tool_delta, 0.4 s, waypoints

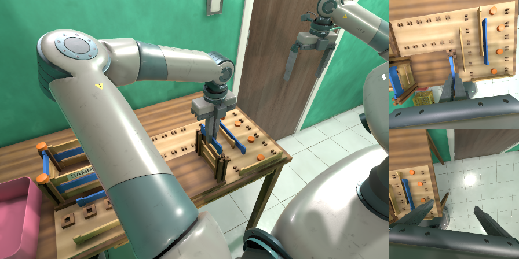R 437 449 807, 0 100 0, 98 0 19, 128. L 61 539 538, 0 100 0, 89 0 47, 6. Camera 713, 1 68 73, 100 -1 0

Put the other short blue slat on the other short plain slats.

R500500500 L499500536500500500494
